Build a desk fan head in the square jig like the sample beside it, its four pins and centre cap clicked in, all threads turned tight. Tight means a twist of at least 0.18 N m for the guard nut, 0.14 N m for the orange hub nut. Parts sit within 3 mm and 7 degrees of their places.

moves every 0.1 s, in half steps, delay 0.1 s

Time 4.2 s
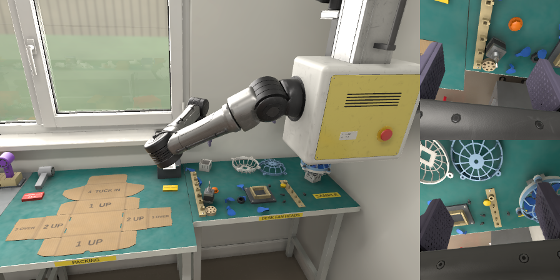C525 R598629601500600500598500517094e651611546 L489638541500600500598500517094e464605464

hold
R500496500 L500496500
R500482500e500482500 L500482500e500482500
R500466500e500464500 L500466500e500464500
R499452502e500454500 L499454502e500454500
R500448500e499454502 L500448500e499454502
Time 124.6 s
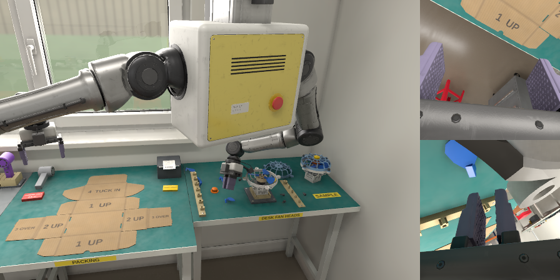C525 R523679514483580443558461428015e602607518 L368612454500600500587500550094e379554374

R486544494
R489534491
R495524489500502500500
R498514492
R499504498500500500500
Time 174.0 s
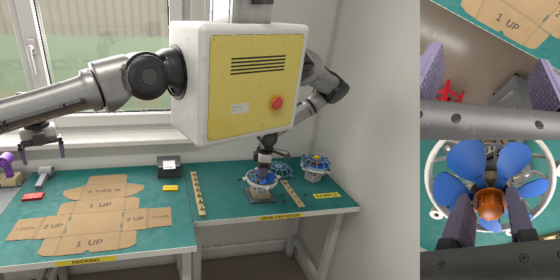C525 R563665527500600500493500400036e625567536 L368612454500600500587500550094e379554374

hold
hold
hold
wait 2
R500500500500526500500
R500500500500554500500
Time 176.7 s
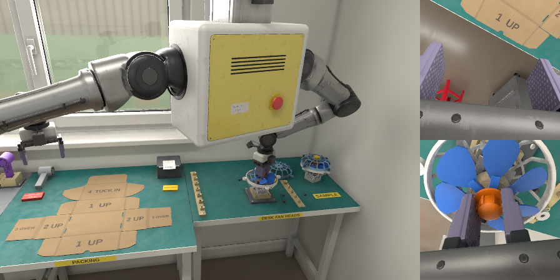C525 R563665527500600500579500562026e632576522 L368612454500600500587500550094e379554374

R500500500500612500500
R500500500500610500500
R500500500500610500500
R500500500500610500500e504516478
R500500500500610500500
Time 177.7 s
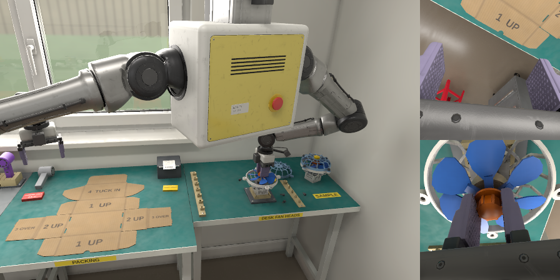C525 R563665527500600500519500402026e634586506 L368612454500600500587500550094e379554374

R500500500500536500500
R500500500500512500500
hold
hold
R500500500500500500510
hold
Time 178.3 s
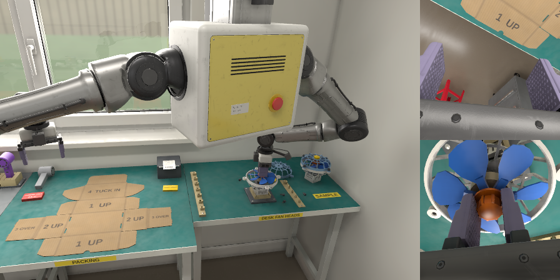C525 R563665527500600500495500400026e634591498 L368612454500600500587500550094e379554374

hold
hold
hold
hold
R500500500500494500500e498504492
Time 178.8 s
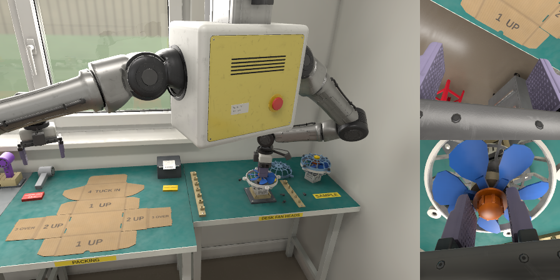C525 R563665527500600500495500400036e634591498 L368612454500600500587500550094e379554374

R500500500500474500500e498508486
R500500500500448500500
R500500500500420500500
R501500502500400500500
R500500500500392500500
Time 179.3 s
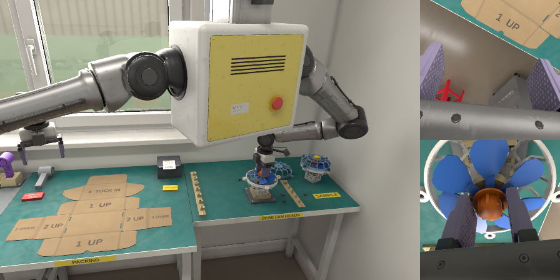C525 R563665528500600500541500409036e634590500 L368612454500600500587500550094e379554374

R499500498500392500500
R500500500500392500500
R501500502498390501500
R500500500498390501500
R500500500500390500500
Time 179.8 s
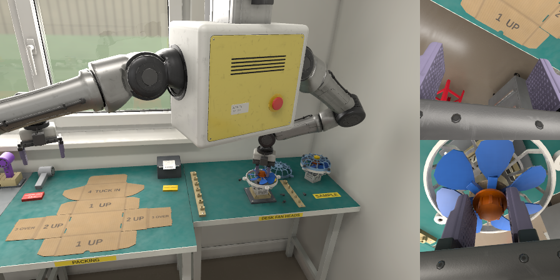C525 R563665528500600500599500488036e634582512 L368612454500600500587500550094e379554374

R500500500500390500500
R500498500500390500500
R500498500500390500500
R500500500500390500500
R500500500500390500500
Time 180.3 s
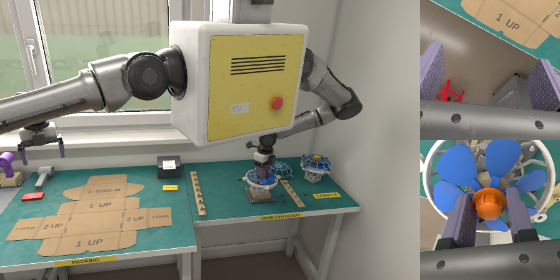C525 R563665528500600500560500580036e633577519 L368612454500600500587500550094e379554374

R500500500500390500500
R500500500500390500500
R500500500500390500500
R500500500500390500500
R498500501500390500500
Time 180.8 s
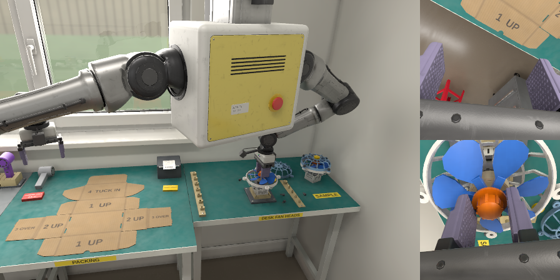C525 R563665527500600500462500592036e631574524 L368612454500600500587500550094e379554374

R500500500500390500500
R500500500500390500500
R500500500500390500500
R500500500500388500500
R500500500500390500500
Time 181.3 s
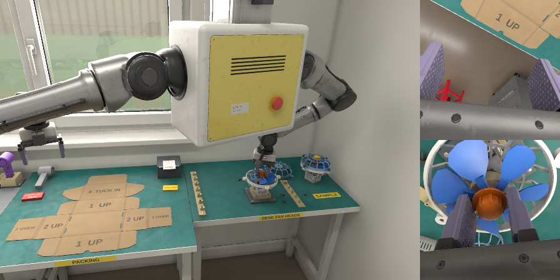C525 R563665527500600500401500513036e630572528 L368612454500600500587500550094e379554374

R500500500500390500500
R500500500500390500500
R500500500500390500500e489488518
R500500500500390500500
R501498502500394500500
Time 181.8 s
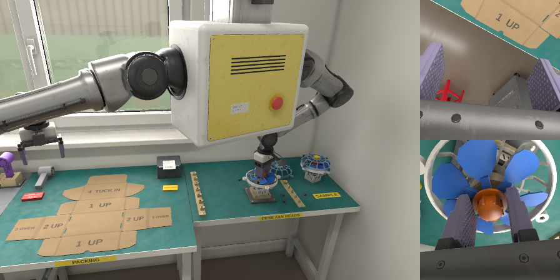C525 R563665527500600500438500421036e628569532 L368612454500600500587500550094e379554374

R500500500500410500500e490492516
R500500500500432500500
R498500501500464500500
hold
hold
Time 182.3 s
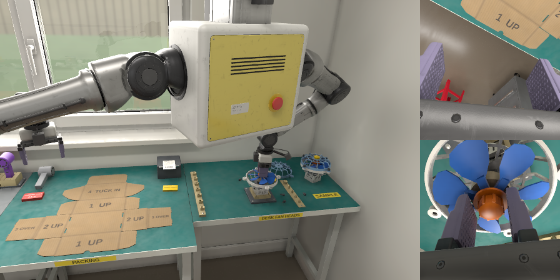C525 R563665528500600500495500400036e626567535 L368612454500600500587500550094e379554374

R500500500500500500482
hold
hold
hold
hold
hold
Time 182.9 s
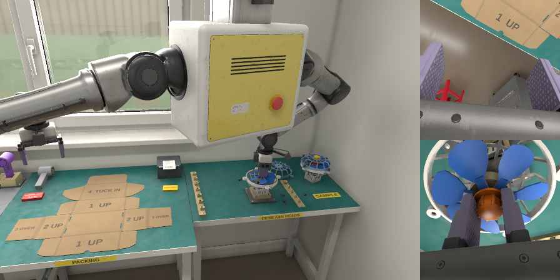C525 R563665527500600500495500400026e626567535 L368612454500600500587500550094e379554374

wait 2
R500500500500526500500
R500500500500556500500
R500500500500584500500
R500500500500602500500
R500500500500610500500
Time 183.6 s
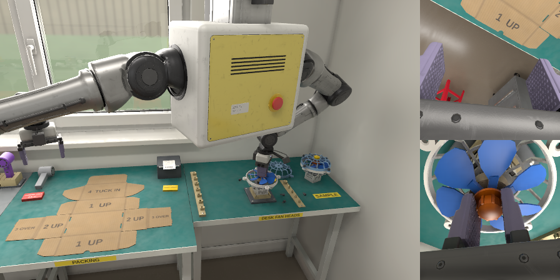C525 R563665527500600500450500413026e626568534 L368612454500600500587500550094e379554374

R500500500500612500500
R501500502500614500500
R500500500500612500500
R500500500500612500500
R500500500500612500500
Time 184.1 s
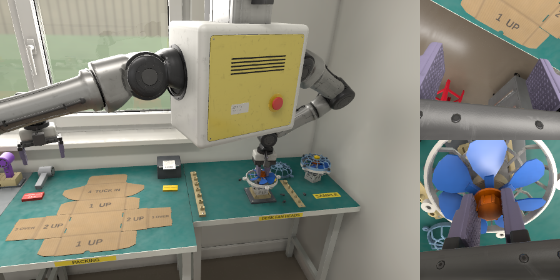C525 R563665527500600500400500501026e628571530 L368612454500600500587500550094e379554374

R500500500500614500500
R500500500500614500500
R500500500500612500500
R500500500500612500500
R501500502500612500500e505506490
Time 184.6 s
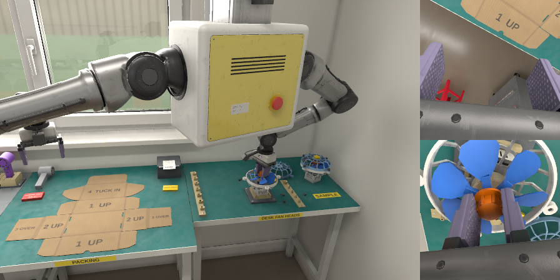C525 R563665527500600500452500588026e630573526 L368612454500600500587500550094e379554374

R501500502500614500500
R501500502500612500500
R500500500502612499500
R500500500502612499500
R501500502500614500500
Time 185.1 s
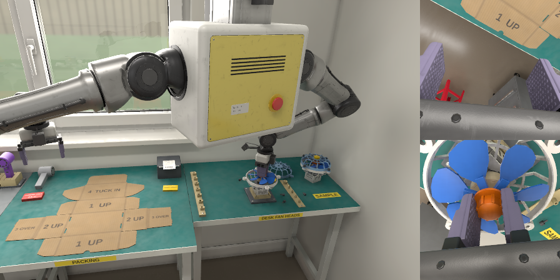C525 R563665527500600500554500584026e632576522 L368612454500600500587500550094e379554374

R501500502500614500500
R500500500500612500500
R500500500502612499500
R500500500500612500500
R501500502500614500500e503516474
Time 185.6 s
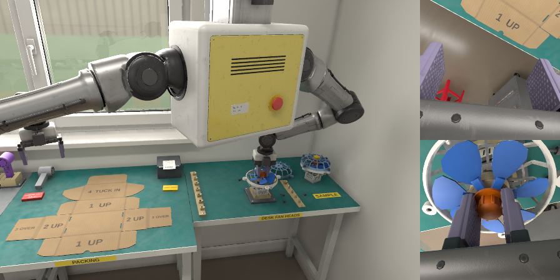C525 R563665527500600500600500494026e634580515 L368612454500600500587500550094e379554374

R501500502500614500500
R500500500500612500500
R500500500502612499500
R500500500502612499500
R500500500500608500500
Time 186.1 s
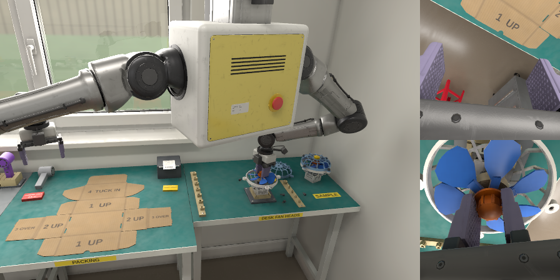C525 R563665527500600500543500410026e634586505 L368612454500600500587500550094e379554374

R498500501500592500500e489546430
R500500500500568500500e478554415
R500500500500536500500
R500500500500512500500
hold
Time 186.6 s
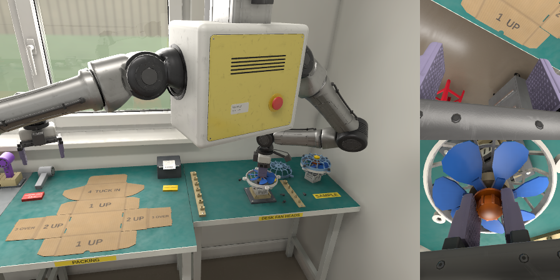C525 R563665527500600500481500402026e631597488 L368612454500600500587500550094e379554374

hold
R500500500500500500510
hold
hold
hold
hold
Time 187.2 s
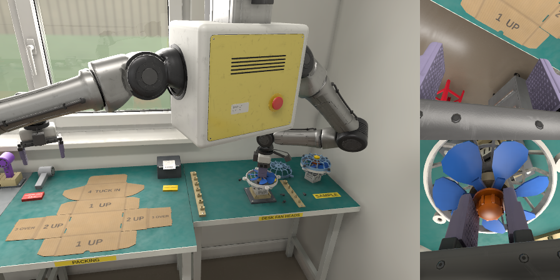C525 R563665527500600500481500402035e631597488 L368612454500600500587500550094e379554374

hold
R500500500500496500500e498504492
R500500500500474500500e497508489
R500500500500448500500
R500498500500420500500
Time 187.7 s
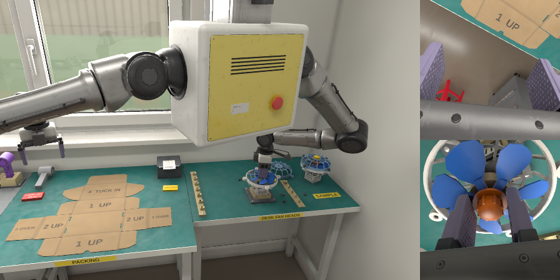C525 R563665527500600500494500400036e630598487 L368612454500600500587500550094e379554374

R501498504502400499500
R501500502500392500500
R499500498498392501500
R500500500500390500500
R500500500500390500500
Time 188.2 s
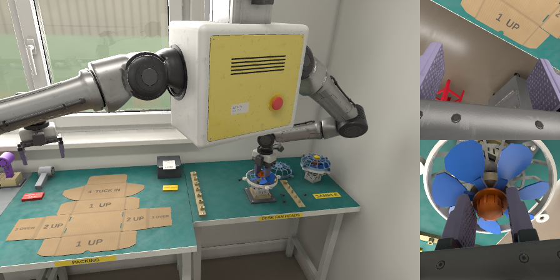C525 R563665527500600500578500438036e634589501 L368612454500600500587500550094e379554374

R500500500500390500500
R500500500498390501500
R500500500498390501500
R500500500500390500500
R500498500500390500500
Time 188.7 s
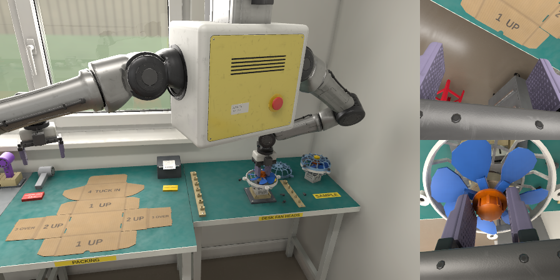C525 R563665528500600500593500536036e634582513 L368612454500600500587500550094e379554374

R500498500500390500500
R500500500500392500500
R500500500500390500500
R500500500500390500500
R500500500500390500500
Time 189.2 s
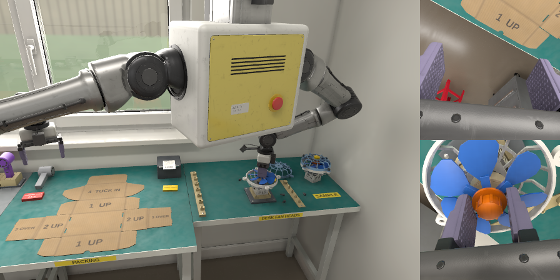C525 R563665528500600500516500599036e632577520 L368612454500600500587500550094e379554374

R500500500500390500500
R500500500500390500500
R500500500500390500500
R500500500500390500500
R500500500500390500500
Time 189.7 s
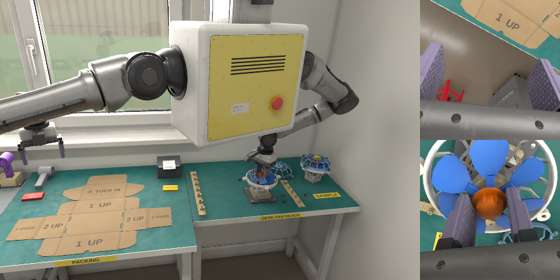C525 R563665527500600500423500564036e631574525 L368612454500600500587500550094e379554374

R500500500500390500500
R500500500500390500500
R500500500500388500500
R500500500500388500500
R500500500500390500500
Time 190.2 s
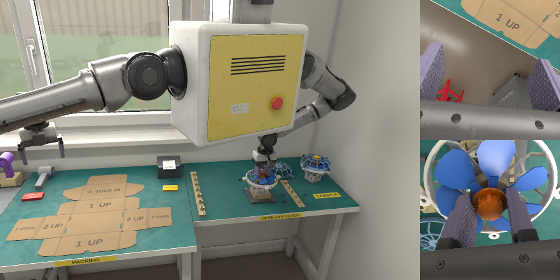C525 R563665527500600500406500466036e629571529 L368612454500600500587500550094e379554374

R500500500500390500500e489488520
R500500500500394500500
R501498502500410500500
R500500500500434500500
R499500498500464500500
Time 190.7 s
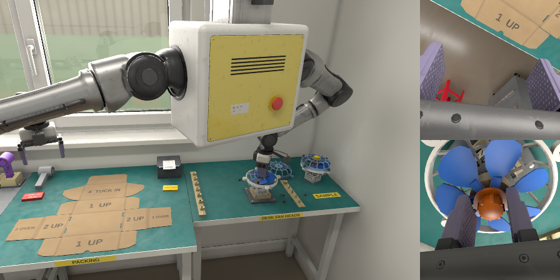C525 R563665528500600500472500404036e627569533 L368612454500600500587500550094e379554374

R498500501500488500500
R500500500
R500500500500500500482
hold
hold
hold
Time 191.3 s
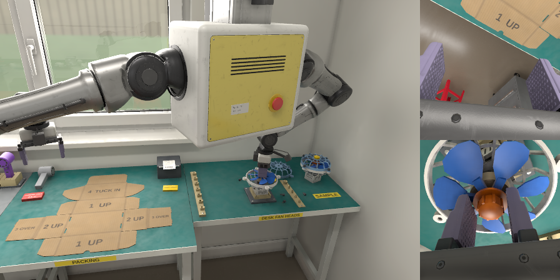C525 R563665528500600500482500402036e627569533 L368612454500600500587500550094e379554374

hold
hold
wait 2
R500500500500526500500
R500500500500556500500
R500500500500584500500
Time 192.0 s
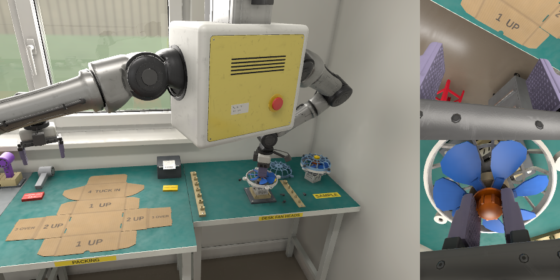C525 R563665527500600500474500403026e627569533 L368612454500600500587500550094e379554374

R500500500500604500500
R500500500500612500500
R500500500500612500500
R500500500500614500500
R500500500500614500500
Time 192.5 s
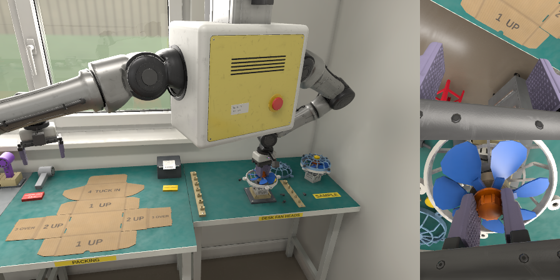C525 R563665527500600500407500464026e629571530 L368612454500600500587500550094e379554374

R500500500500614500500
R500500500500614500500e503506491
R500500500501614502500
R500500500501612502500
R500500500500612500500
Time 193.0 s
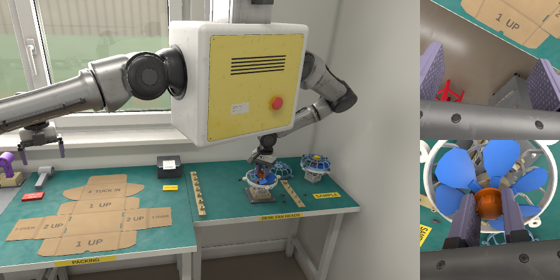C525 R563665527500600500424500565026e630573526 L368612454500600500587500550094e379554374

R500500500500614500500
R500500500500614500500
R500500500500614500500
R500500500500612500500
R501500502500614500500
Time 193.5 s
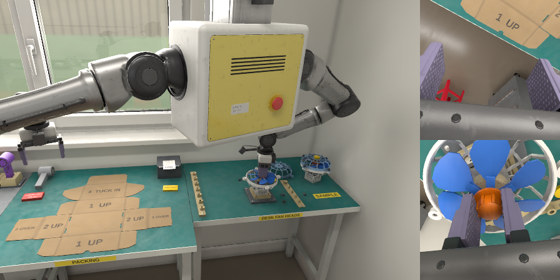C525 R563665527500600500520500598026e632576521 L368612454500600500587500550094e379554374

R500500500502614499500
R500500500502614499500
R501500502500614500500
R501500502500612500500
R500500500502614499500e502518472
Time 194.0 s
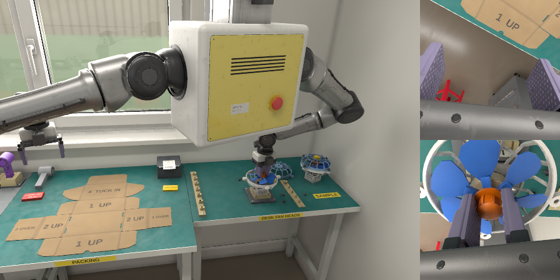C525 R563665527500600500595500530026e634580514 L368612454500600500587500550094e379554374

R500500500502614499500
R501500502500614500500
R501500502500614500500
R500500500500614500500
R500500500500612500500
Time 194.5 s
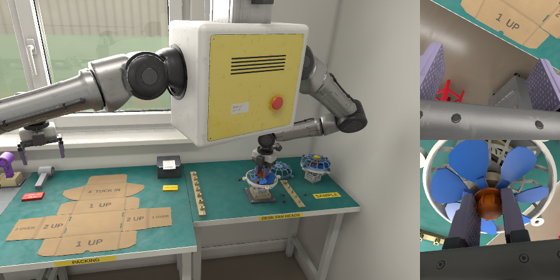C525 R563665527500600500572500430026e634587504 L368612454500600500587500550094e379554374

R500500500500612500500e490540440
R500500500500606500500
R500500500500576500500e480540439
R500500500500544500500e477536444
R500500500500528500500e474534447
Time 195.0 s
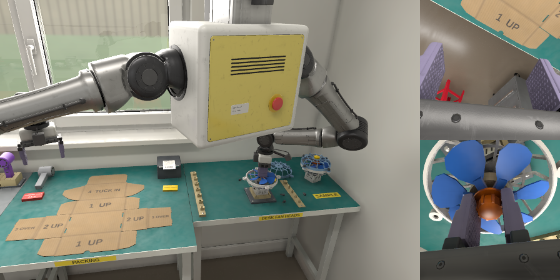C525 R563665527500600500485500401026e631597488 L368612454500600500587500550094e379554374

R500500500500524500500e473532452
R500500500500516500500
hold
hold
R501500502500502500510
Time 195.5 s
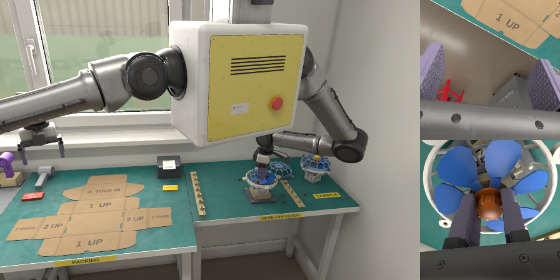C525 R563665527500600500468500405026e626603479 L368612454500600500587500550094e379554374

hold
hold
hold
hold
hold
R499500498500488500500e496502495
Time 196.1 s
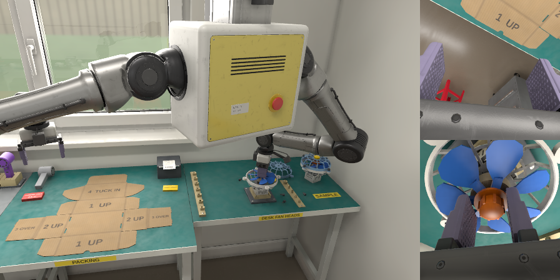C525 R563665528500600500468500405036e626603479 L368612454500600500587500550094e379554374

R499500498500466500500e496502495
R500500500500440500500
R500500500500418500500
R501500502500416500500
R500500500500430500500
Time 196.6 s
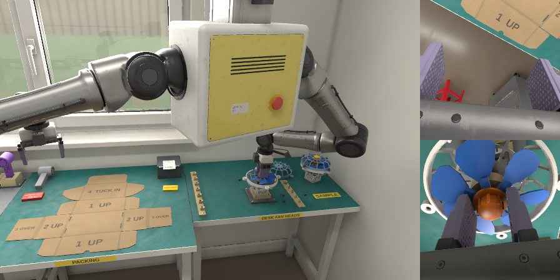C525 R563666528500600500517500402036e629600483 L368612454500600500587500550094e379554374

R499500498500454500500
R500500500498480501500
hold
R500500500500500500500
R500500500500500500482
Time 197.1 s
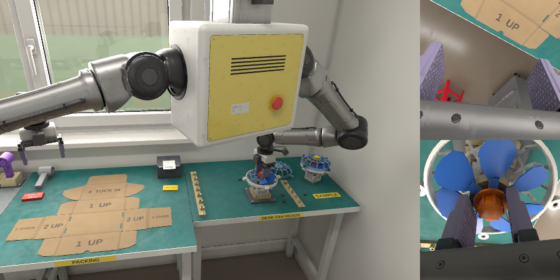C525 R563666528500600500544500410036e632596490 L368612454500600500587500550094e379554374

hold
hold
hold
hold
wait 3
R500500500500516500490
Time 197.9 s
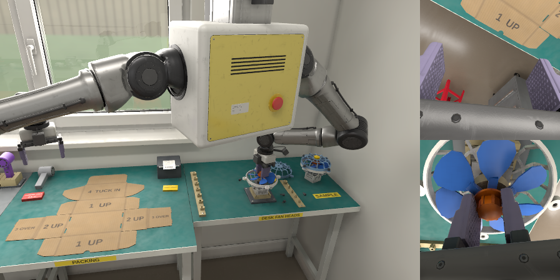C525 R563666528500600500544500410026e632596490 L368612454500600500587500550094e379554374

R500500500500532500500
R500500500500538500500e491514478
R500500500500536500500
R500500500500526500500
R500500500
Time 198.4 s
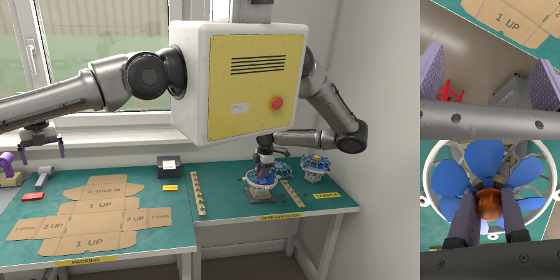C525 R563666527500600500523500403027e630598486 L368612454500600500587500550094e379554374

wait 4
R500500500500502500510
R500500500500502500509
hold
hold
hold
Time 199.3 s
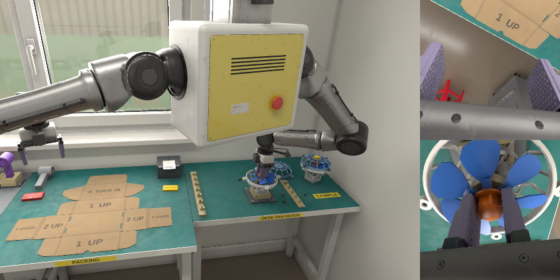C525 R563666527500600500519500402029e630599485 L368612454500600500587500550094e379554374

hold
hold
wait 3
R501480502
R502460508500498500479
R514450531500492500500
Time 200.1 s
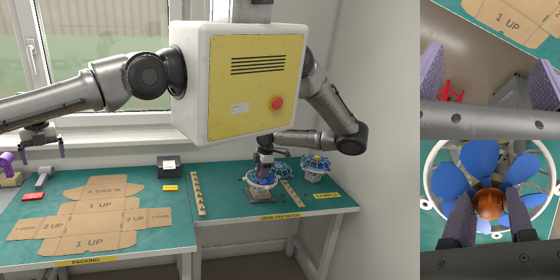C525 R563664527500600500518500402036e630599485 L368612454500600500587500550094e379554374

R524454560500484500500
R536472585500478500500e517458564
R540492599500474500500e510462568
R543510602500472500500
R542522598500472500500
